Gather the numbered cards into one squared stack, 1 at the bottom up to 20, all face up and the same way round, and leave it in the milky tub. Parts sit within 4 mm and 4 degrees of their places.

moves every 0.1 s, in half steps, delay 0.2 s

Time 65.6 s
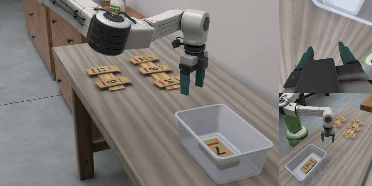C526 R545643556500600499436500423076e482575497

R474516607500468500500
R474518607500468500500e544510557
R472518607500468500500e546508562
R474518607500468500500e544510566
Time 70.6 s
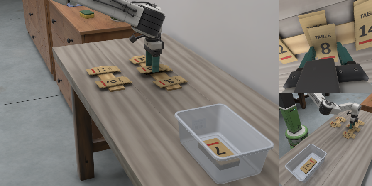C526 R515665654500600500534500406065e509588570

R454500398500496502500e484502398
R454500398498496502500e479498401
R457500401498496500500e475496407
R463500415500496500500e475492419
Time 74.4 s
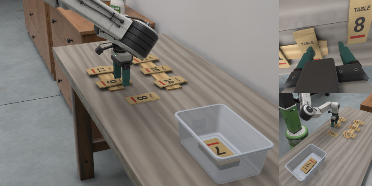C526 R480663619500600500544499410075e501593537

R469500529500498502500
R483500519
hold
hold
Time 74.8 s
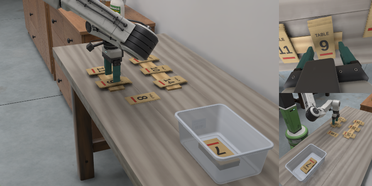C526 R473663626500600499545500411075e501597546

R500498500
hold
R500502500
R500512498500502498500
R500522498500504498500
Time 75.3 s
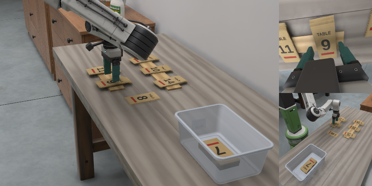C526 R473663626500600500545500411075e501598546

R500520498
R500516498500500500497
R500508500
R500504500
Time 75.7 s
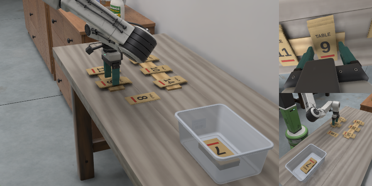C526 R473667626500600499544499410075e500599546

hold
hold
R500500500500500500497
hold
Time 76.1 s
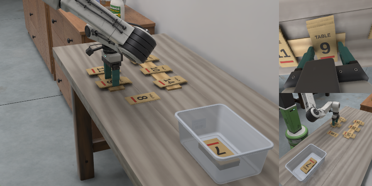C526 R473668626500600500544499410072e500600545

R500500500500500500497
hold
R498498500500500500497
hold
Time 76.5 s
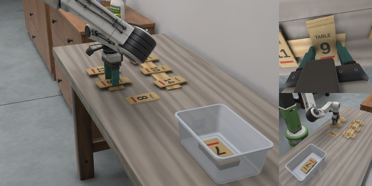C526 R473668626500600500544499410066e500600545

hold
R504492498
R510486494
R527482481500502500500e509476474
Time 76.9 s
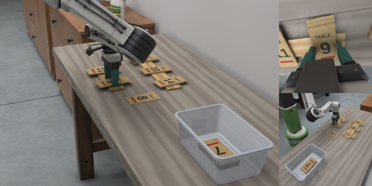C526 R473668626500600499544499410065e500600545

R545484468500504500500e507468458
R562488456500504500500e502464442
R572494447500504500500e496462434
R566498452e494466442
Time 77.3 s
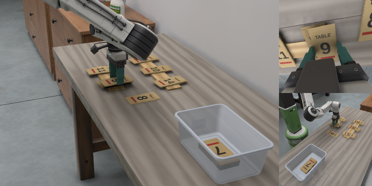C526 R480665621500600500542500409065e501596540

R553500462500502500500e495474458
R535500475500502500500
R522500485
R510500494
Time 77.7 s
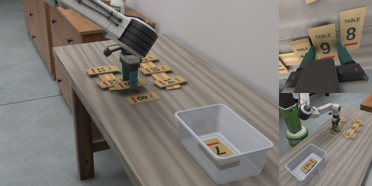C526 R493664611500600500540500408065e500588528

hold
hold
R511498480
R525500459
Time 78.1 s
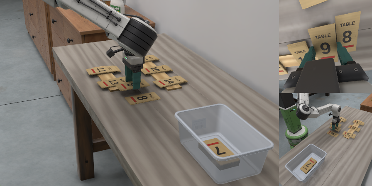C526 R495664611500600500540500408065e500588527

R538504439
R544512428e476472443
R534520445e483482463
R517524471
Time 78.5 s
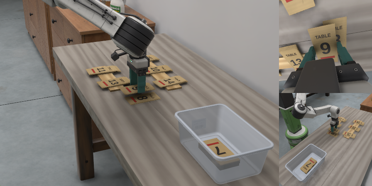C526 R502666599500600500540500408065e496583517

R506520490
R502512496500500500510
R500508500
hold
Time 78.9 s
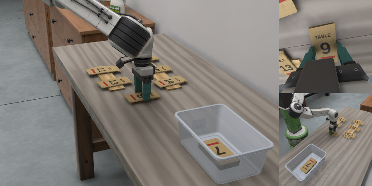C526 R504669595500600500540500408065e494583515

hold
R500500500
hold
hold
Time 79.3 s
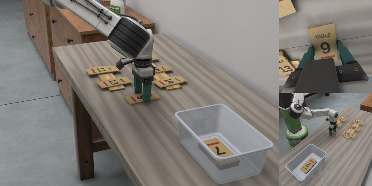C526 R504670595500600500540500408075e494584515

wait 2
R500488504
R502476510
R507470528500502500500
R512470548
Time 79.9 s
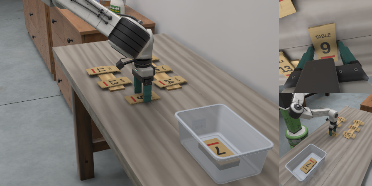C526 R505669596500600500540500408075e495583515

R517478573500502500500
R521486587500504500500e543506581
R521494595
R523496597500502500500
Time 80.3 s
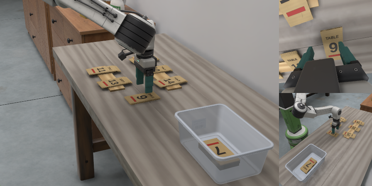C526 R507664605500600500539500408075e499583523

R521498597500502500500
R523500597500504498500
R523500595e519500593
R523500595502502500500e515498596
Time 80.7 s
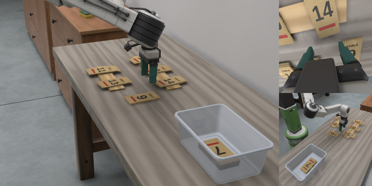C526 R512663628500600499537500407075e508586547

R523498595502502500500e509498594
R521500593500504500500e503498594
R519500581
R514502564
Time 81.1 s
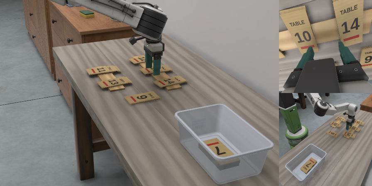C526 R517663649500600500535500406075e510585568

R509502542
R507500524
R502500510
hold
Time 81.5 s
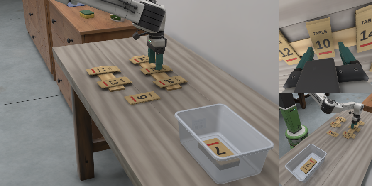C526 R519664660500600499534499406075e509586578

hold
hold
R500512500
R500524500500496500500
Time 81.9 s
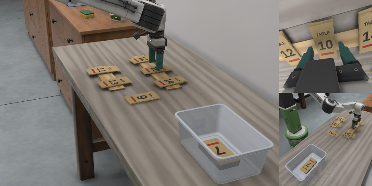C526 R520664662500600500534500406075e509586579

R498524500
R498516500500498500497
R500508500
hold
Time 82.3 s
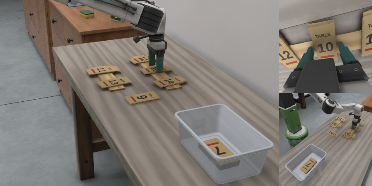C526 R519668662500600499536499407075e507588580

R500500500
hold
R500500500502500500497
hold
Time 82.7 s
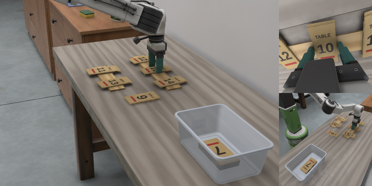C526 R519669662500600499536500407072e507588580

R500498500500500500497
hold
R500498500500502500497
hold
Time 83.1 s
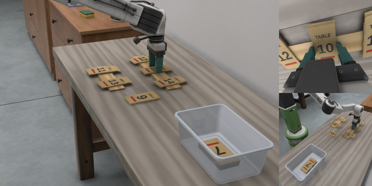C526 R520669662500600500536500407066e507588579

R498500500500500500500
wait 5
R496490496
R494482488e507488484
R485478467e511488462
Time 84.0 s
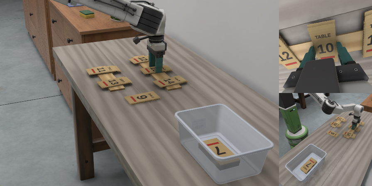C526 R519669662500600500535500406065e507588579

R476482443500498500500e508494438
R463488419e503500416
R457494403500496500500e497504402
R452500396e490506396
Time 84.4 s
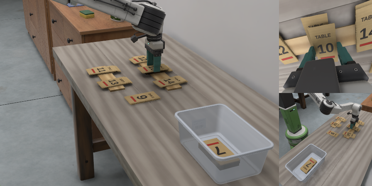C526 R516665655500600500536500407065e509587571

R450500396500496500500e484504396
R450500396e481498401
R452500398498498500500
R461500413498498500500
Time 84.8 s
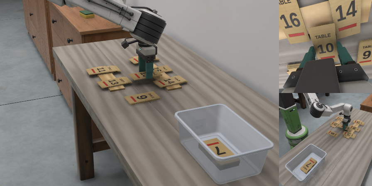C526 R507664634500600501538500408065e507587549

R470500431
R478500455500498502500
R487500472
hold
